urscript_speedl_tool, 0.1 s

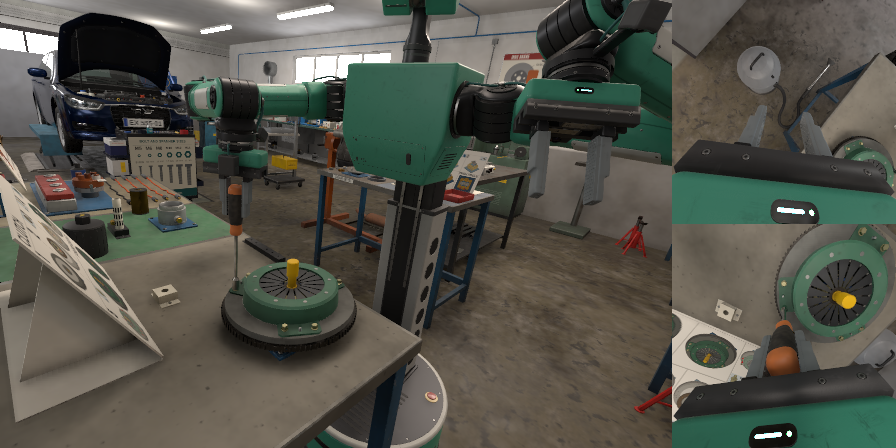R -183 209 639, -1 100 1, 99 1 -12, 29. L 262 61 362, -12 88 -46, -97 0 26, 45. Base. Camera 445, 3 33 94, 100 -9 0

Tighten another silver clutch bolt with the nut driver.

speedl(in_tool([0.002, 0.004, 0.003, -0.01, 0.02, 0.92]), a=5) # right
rq_move(254) # right
speedl(in_tool([0.000, 0.000, 0.000, 0.00, 0.00, 0.00]), a=5) # left
rq_move(150) # left
set_base([0.000, 0.000, 0.00])
